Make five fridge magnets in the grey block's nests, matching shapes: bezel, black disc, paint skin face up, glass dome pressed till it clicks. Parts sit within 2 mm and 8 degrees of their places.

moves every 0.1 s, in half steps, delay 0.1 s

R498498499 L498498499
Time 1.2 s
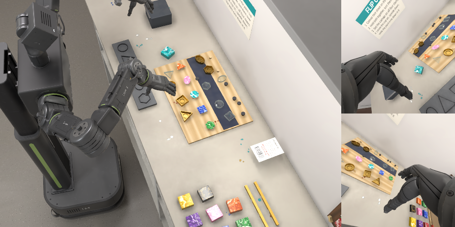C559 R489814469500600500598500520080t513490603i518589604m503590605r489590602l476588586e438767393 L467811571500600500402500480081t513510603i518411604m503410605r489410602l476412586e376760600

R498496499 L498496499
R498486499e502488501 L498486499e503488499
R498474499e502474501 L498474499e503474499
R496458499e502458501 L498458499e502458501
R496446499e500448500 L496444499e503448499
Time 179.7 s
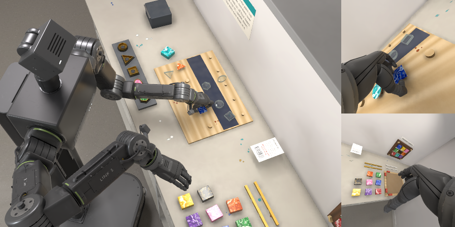C559 R501771363500600500597500476080t513490603i518589604m503590605r489590602l476588586e422723317 L534879488500600500408500460023t513485591i514436591m506463562r492466556l482467550e438840493

Lt500498500i500505500
Li500505500
Lt499502500i500501500
Lt500498499i501503498m500500498r500500498l500500498
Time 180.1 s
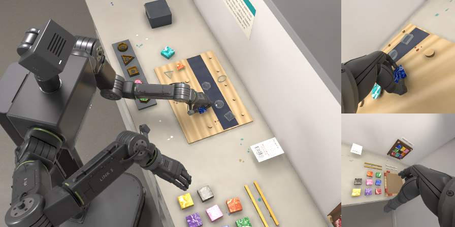C559 R501771363500600500597500476080t513490603i518589604m503590605r489590602l476588586e422723317 L534879488500600500408500460020t514484591i514440592m506463562r492466556l482467550e438840493

Lm500500497
Lt501495499i501504499r500500497
Lm500500497l501500498
Lr500500498
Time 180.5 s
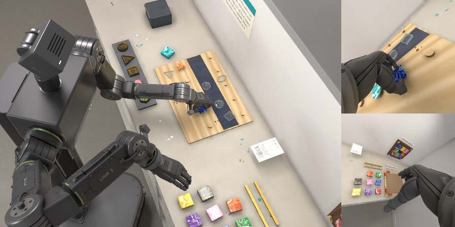C559 R501771363500600500597500476080t513490603i518589604m503590605r489590602l476588586e423723317 L534879488500600500408500460020t514483591i514440591m506463559r492466553l482467548e438840493

Li500505499m500500497r500500498l500500498
L499498502
L499496502t500497499m500500498r500500498l500500498
L497484503
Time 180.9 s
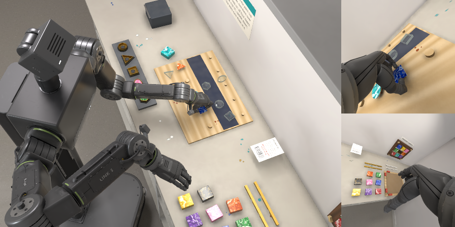C559 R501771363500600500597500476080t513490603i518589604m503590605r489590602l476588586e423723317 L534879488500600500408500460019t514483591i514440591m506463556r492466551l482467546e438840493

L492464503
L472452517m500499499r499499499l500499499
L440452539
L411466560500502500500
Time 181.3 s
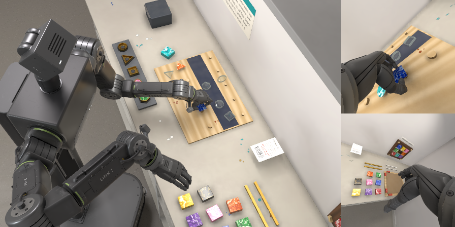C559 R501771363500600500597500476080t513490603i518589604m503590605r489590602l476588586e422723317 L532874489500600500408500460020t514483591i514440592m506463555r492466549l482466544e437840494

L390480574r500499499l500499499
L381490581500504500500
L376496583
L376498583
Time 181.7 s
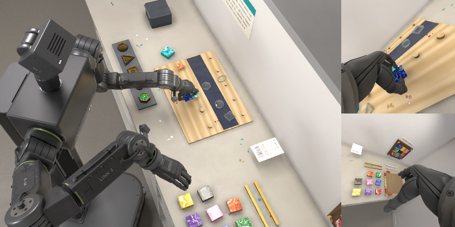C559 R501771363500600500597500476080t513490603i518589604m503590605r489590602l476588586e422723317 L515871501501600500408501462020t514483591i514440592m506462554r491465548l482465543e422839502

L377500581500502500500
L377500581
L377500581500502500500e375428542
L376498583502504501500
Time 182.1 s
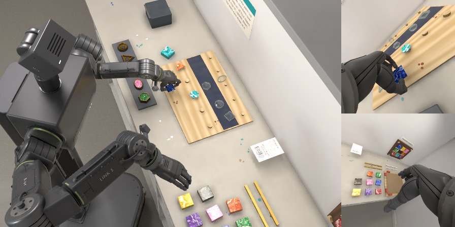C559 R501771363500600500597500476080t513490603i518589604m503590605r489590602l476588586e423723317 L496871514501600499407501463020t514483591i514440592m506462554r492465548l482465543e401832509

L376498583
L377498581
L377500581500502500500e401406507
L382500579e413410497
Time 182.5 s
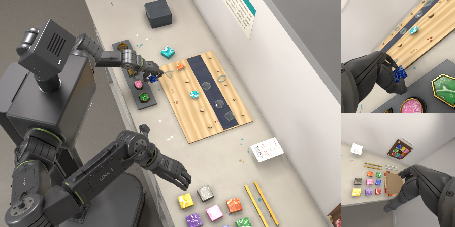C559 R501771364500600500597500476080t513490603i518589604m503590605r489590602l476588586e423723317 L476871527501600500407501465020t514483591i514440592m506462554r492465548l482465543e382818514

L388500575500502500500e427410500
L405500564e445420505
L428504549e461444500
L453506533e479472494
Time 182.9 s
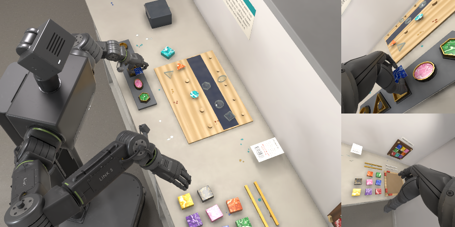C559 R501771363500600500597500476080t513490603i518589604m503590605r489590602l476588586e423723317 L459871538501600500406501466020t514483591i514440592m506462554r492465548l482465543e369804515

L474506518e490490492
Le496498494
hold
hold
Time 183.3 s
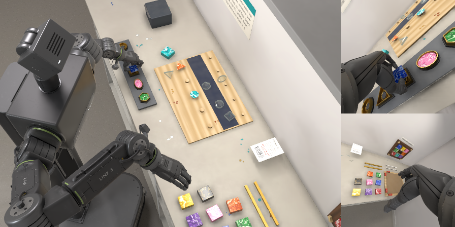C559 R501771364500600500597500476080t513490603i518589604m503590605r489590602l476588586e423723317 L455872541501600500406501466020t514483591i514440592m506462554r492465548l482465543e367800514

hold
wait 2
L497502503494502498500e499500502
L493504506489504496500t499497499e501500503
L493510508484506496500e502498507
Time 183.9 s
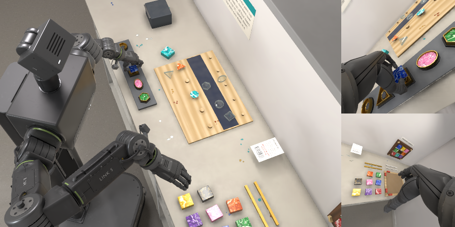C559 R501771363500600500597500476080t513490603i518589604m503590605r489590602l476588586e423723317 L455872541501600499406501466020t514483591i514440592m506462554r492465548l482465543e367800514

L493512508484506496500e505498508
L495518507489504496500e506504507
L497520503i501504499e506508502
L498518499t500499500i500501500e504508500
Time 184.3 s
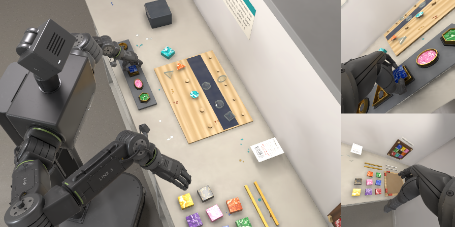C559 R501771364500600500597500476080t513490603i518589604m503590605r489590602l476588586e423723317 L454874542503600491405500469020t514483591i514440592m506462554r492465548l482465543e367800515

L499512497t500501500i500499500
Lt500502500
Lt500503500i500497500
Li500496500m500501504r500501502l500500501
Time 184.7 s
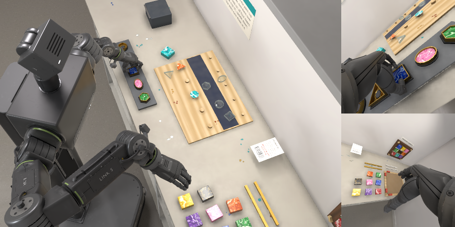C559 R501771363500600500597500476080t513490603i518589604m503590605r489590602l476588586e423723317 L454876542504599490405501469022t513485591i514439592m506462554r492465548l482465543e368801515

hold
Lt500501500r500501502
Ll500500501
Lr500500501
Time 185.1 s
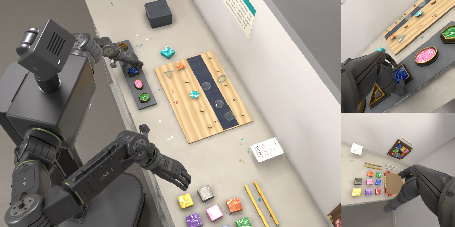C559 R501771364500600500597500476080t513490603i518589604m503590605r489590602l476588586e423723317 L454876542504599490405501469025t514486591i514435592m506463558r492466551l482465545e368801515

Ll500500501
Li499500500
hold
L503490499
L510472495l500501500
L534464485500502500500t499504500i500496500m500500501r500500502l500500501
L565470469502506501500m500500503
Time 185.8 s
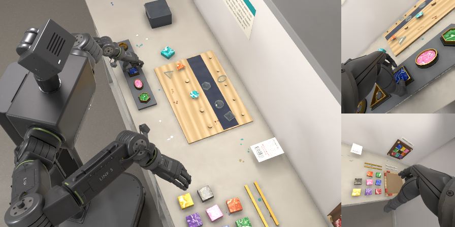C559 R501771364500600500597500476080t513490603i518589604m503590605r489590602l476588586e423723317 L456873541504599490405501469026t513487591i513434592m506463558r492466552l481466546e368801515

L596482456504510501500r500501502l500500501e554582488
L617492446506512502500m500500502r500500502l501502503e574602486
L625496441506512502500m500500502
L631496439506512500500r500500502
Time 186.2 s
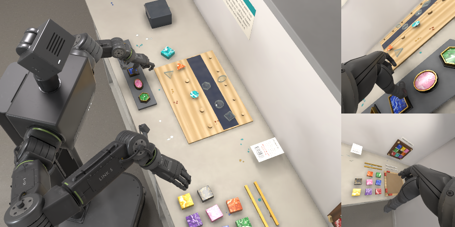C559 R501771364500600500597500476080t513490603i518589604m503590605r489590602l476588586e423723317 L470871535502600492403500474031t513490591i513431592m506463561r492466554l482467548e374811514

L631496439506512500500l500500501
L631496439506512500500e615558525
L631496439506512500500
L629496438506514500500
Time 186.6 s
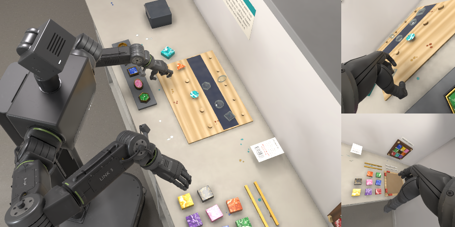C559 R501771363500600500597500476080t513490603i518589604m503590605r489590602l476588586e423723317 L491871525501600495402500480031t513490591i513431592m506463563r492466556l482467550e391824515

L628496440504514500500
L628496440504514500500
L623500442504512500500
L613506447504510500500
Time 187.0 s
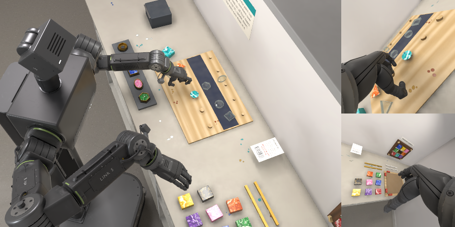C559 R501771364500600500597500476080t513490603i518589604m503590605r489590602l476588586e423723317 L512871515500600498401500488031t513490591i513431592m506463563r492466556l482467550e411831518

L587516458504508500500
L556528472
L525530484
hold
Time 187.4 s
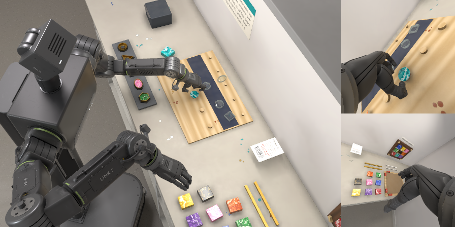C559 R501771363500600500597500476080t513490603i518589604m503590605r489590602l476588586e423723317 L525874509500600500400500492031t513490591i513431592m506463563r492466556l482467550e427834515

L501508498
hold
hold
hold
hold
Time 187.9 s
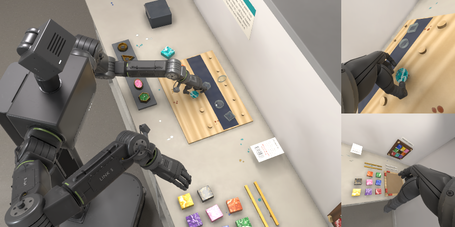C559 R501771363500600500597500476080t513490603i518589604m503590605r489590602l476588586e423723317 L526876508500600500400500492031t513490591i513431592m506463563r492466556l482467550e428834514

hold
L497506501
L498512499
L498516499
L498514499t501498500i500503500
L498510499t501495500i500505500
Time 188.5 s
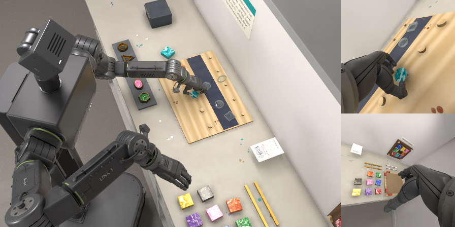C559 R501771363500600500597500476080t513490603i518589604m503590605r489590602l476588586e423723317 L526878508500600500400500492030t513490591i513431592m506463563r492466556l482467550e428835513

Li500505500
Lt500495500i500505500
L497500501i500505500
Li501505500
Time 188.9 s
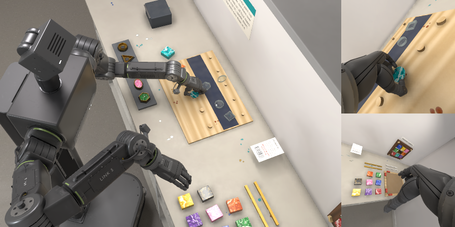C559 R501771363500600500597500476080t513490603i518589604m503590605r489590602l476588586e423723317 L526879508500600500400500492022t513485591i513437592m506463563r492466556l482467550e428835513

Lt500501499i500502499
Lt500498499i500504498m500500497r500500498l500499498
Ll501500498
L498500499t501495499i501504499r500500497l501500498
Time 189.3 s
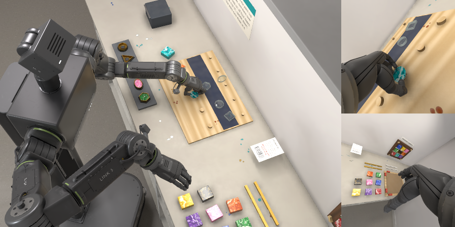C559 R501771363500600500597500476080t513490603i518589604m503590605r489590602l476588586e423723317 L526879509500600500400500492022t513485591i514439591m506463560r492466554l482467548e428835513

Lt500496499m500500497l501500498
Lr500500498
Lm500500497r500500498l500500498
hold
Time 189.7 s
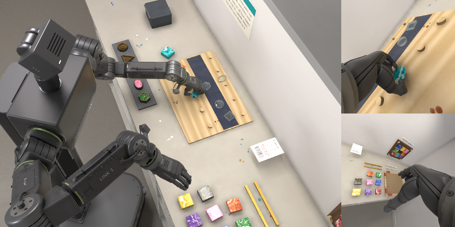C559 R501771363500600500597500476080t513490603i518589604m503590605r489590602l476588586e423723317 L526879508500600500400500492022t514485591i514438591m506463557r492466551l482467546e428835513

L498496499m500500497r500500498l500499498
L497484501
L494466504
L478454519r500499499
L451452539500496500500
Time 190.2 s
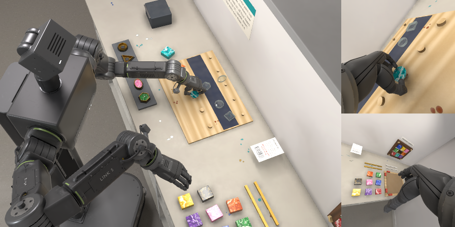C559 R501771363500600500597500476080t513490603i518589604m503590605r489590602l476588586e423723317 L526877509500600500400500492021t514485591i514438592m506463554r492466550l482466544e428834514

L423462561500494500500
L406476578500492500500
L396490587500490500500t500497499m500499500r500499499
L393496590500490500500
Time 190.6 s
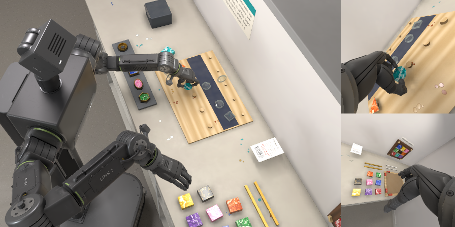C559 R501771364500600500597500476080t513490603i518589604m503590605r489590602l476588586e423723317 L514871518500600500401500489021t514485591i514438592m506463554r492465549l482466544e414830520

L391500589499490502500
L391498589500490500500
L391500589502490501500
L390498591502490501500
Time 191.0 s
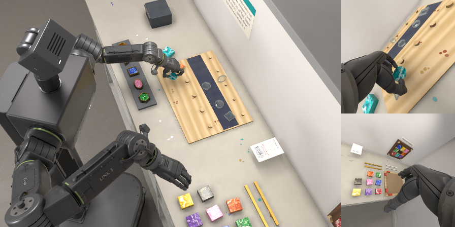C559 R501771364500600500597500476080t513490603i518589604m503590605r489590602l476588586e423723317 L499871531500600499401500484022t514485591i514438592m506462554r492465548l482466544e402825523

L390500591502490501500e418448503
L390498591500490500500e423444500
L390498591500490500500e431456489
L390498591500490500500e443478470
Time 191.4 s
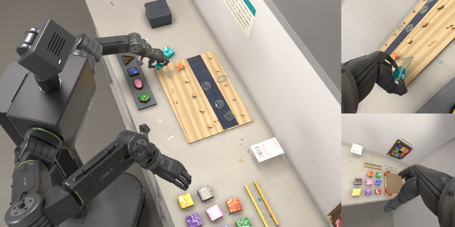C559 R501771364500600500597500476080t513490603i518589604m503590605r489590602l476588586e423723317 L482871545500600500402500479022t514485591i514438592m506462554r492465548l482466544e388816523

L390500591500490500500e457504451
L391500589502490501500e467510453
L389500588502492501500e475510458
L390500586502492501500e482504469
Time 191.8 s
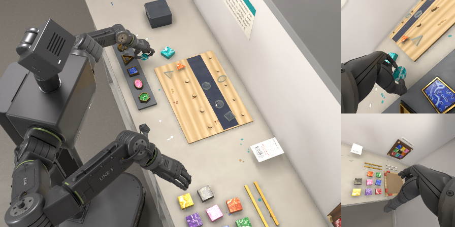C559 R501771364500600500597500476080t513490603i518589604m503590605r489590602l476588586e423723317 L465871560501600499404500473022t514485591i514438592m506462554r492465548l482466544e380814518

L395500584500492500500e485496484
L403500579500492500500
L419502565500492500500
L438506549
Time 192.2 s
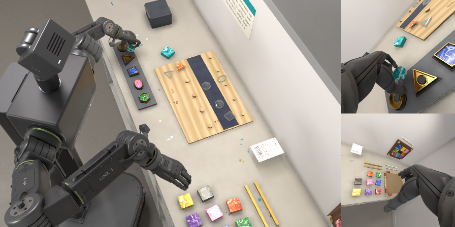C559 R501771364500600500597500476080t513490603i518589604m503590605r489590602l476588586e423723317 L447871575501600499405501469022t514485591i514438592m506462554r492465548l482466544e377813515

L460506532
L478504517
L491502507502498501500
hold
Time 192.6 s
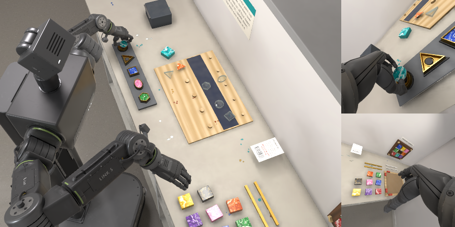C559 R501771364500600500597500476080t513490603i518589604m503590605r489590602l476588586e423723317 L440872580501600499406501467022t514485591i514438592m506462554r492465548l482466544e377812516

L498500499
hold
hold
hold
L496502500494500498500
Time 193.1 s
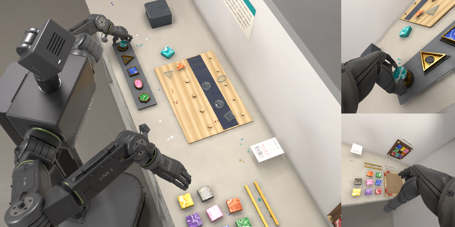C559 R501771364500600500597500476080t513490603i518589604m503590605r489590602l476588586e423723317 L440872580501600500406501466022t514485591i514438592m506462554r492465548l482466544e376813515

L492504503490500494500
L492508505486500491500
L492512505486500491500
L495516502
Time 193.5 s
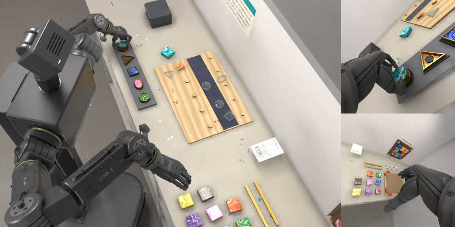C559 R501771364500600500597500476080t513490603i518589604m503590605r489590602l476588586e423723317 L439873581504600495406502466022t514485591i514438592m506462554r492465548l482466544e377813516

L497520501t501498499i500504499
L498518499t500499500i500501500
Lt500501500i500499500
Lt499502500i500498500
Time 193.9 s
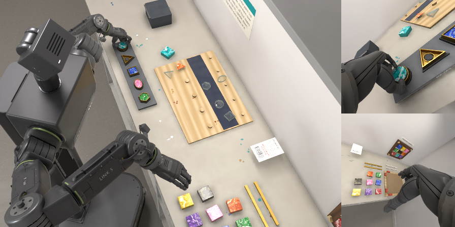C559 R501771364500600500597500476080t513490603i518589604m503590605r489590602l476588586e423723317 L439876581506600492406503466022t514485591i514438592m506462554r492465548l482466544e379814517

Lt499503500i500497500
Li499496500m500501504r500501502l500500502
hold
Lt500501500i500499500
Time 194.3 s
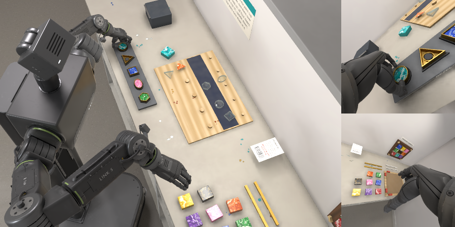C559 R501771364500600500597500476080t513490603i518589604m503590605r489590602l476588586e423723317 L439876581506600492406502466026t513487591i513434592m506463556r492465549l482466545e379814517

Lr500500501
Lr500500501l500501501
L501500498m500500502r500500502l500501502
Lm500500503r500501503l500501502
Lm500500503l501501502
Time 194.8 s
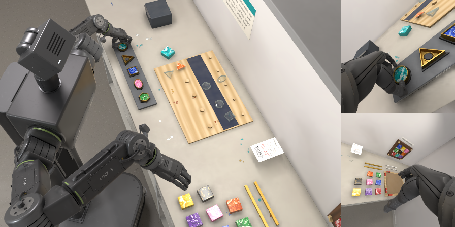C559 R501771364500600500597500476080t513490603i518589604m503590605r489590602l476588586e423723317 L439876581505600492406502466027t513488591i514434592m506463560r492466552l482467548e379815517

Ll500500501
L500496500t500499500m500500501r500500502l500500501
L506480496l500500501
L518466492t499502500i499497500l500500501
L549464478502506501500t499503500
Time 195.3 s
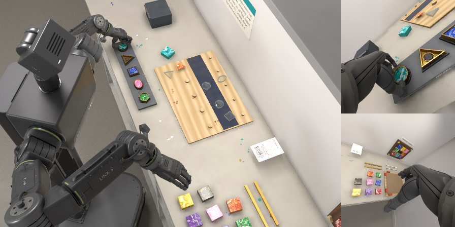C559 R501771364500600500597500476080t513490603i518589604m503590605r489590602l476588586e423723317 L439876581505600492406502466026t513488591i514434592m506463562r492467555l482467549e379814517

L580474464504512501500m500500501
L609486452504516501500
L624494445504518501500
L631498443504518501500
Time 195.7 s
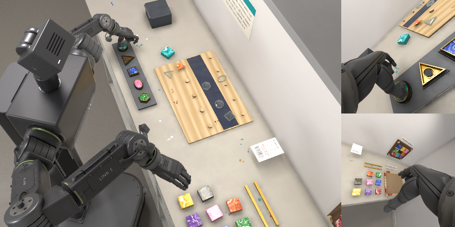C559 R501771364500600500597500476080t513490603i518589604m503590605r489590602l476588586e423723317 L452871575504600493404502472031t512490591i513431592m506463563r492466555l482467550e382814519

L633498444504518501500
L634498442504518501500
L634496442504518500500
L632498441506518500500
